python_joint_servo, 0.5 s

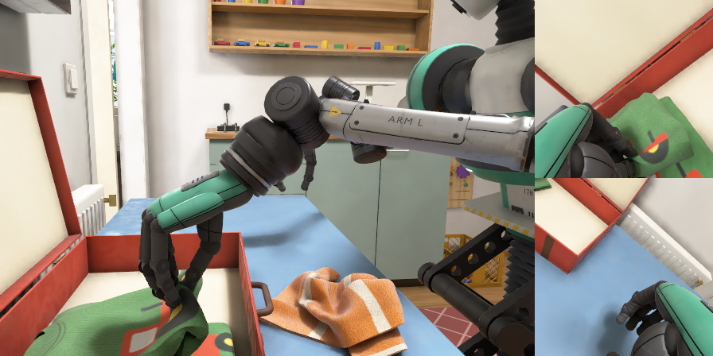R joints 36 58 -22 144 43 -95 54, 432 -194 141, -1 0 -100, 100 1 -1, 34, tips 15 22 124, 21 71 125, 4 71 125, -13 71 122, -28 74 109. L joints 77 56 -64 101 46 -63 46, 641 245 116, 11 0 -99, -99 0 -11, 0, tips 13 -38 124, 22 -51 126, 3 -51 127, -13 -47 122, -27 -49 109. Torso joints 158. Base. Camera 601 670 304, -13 -98 -17, -99 13 1
right.servo_j([0.633, 1.020, -0.389, 2.510, 0.743, -1.658, 0.936])
right.gripper.move(0.034)
right.move_thumb(0.015, 0.022, 0.124)
right.move_index(0.021, 0.071, 0.125)
right.move_middle(0.004, 0.071, 0.125)
right.move_ring(-0.013, 0.071, 0.122)
right.move_little(-0.028, 0.074, 0.109)
left.servo_j([1.338, 0.985, -1.116, 1.760, 0.805, -1.103, 0.806])
left.gripper.move(0.000)
left.move_thumb(0.013, -0.038, 0.124)
left.move_index(0.022, -0.051, 0.126)
left.move_middle(0.003, -0.051, 0.127)
left.move_ring(-0.013, -0.047, 0.122)
left.move_little(-0.027, -0.049, 0.109)
torso.move(0.158)
base.move(0.000, 0.000, 0.000)

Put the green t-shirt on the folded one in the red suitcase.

right.move_middle(0.004, 0.072, 0.125)
right.move_ring(-0.013, 0.072, 0.122)
left.servo_j([1.302, 1.015, -1.121, 1.803, 0.835, -1.125, 0.816])
left.move_thumb(0.021, -0.077, 0.102)
left.move_index(0.018, -0.026, 0.113)
left.move_middle(0.005, -0.036, 0.119)
